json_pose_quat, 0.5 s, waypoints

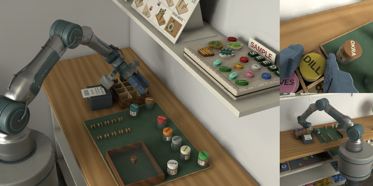R 713 -227 73, 8 -70 -71, -99 -13 1, 41. Base. Camera -811 -1006 1201, 74 39 -56, 47 -88 1
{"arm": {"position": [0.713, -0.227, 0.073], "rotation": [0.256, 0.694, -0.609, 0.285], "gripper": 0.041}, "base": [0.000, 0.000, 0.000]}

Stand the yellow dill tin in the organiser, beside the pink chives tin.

{"arm": {"position": [0.713, -0.227, 0.072], "gripper": 0.056}}
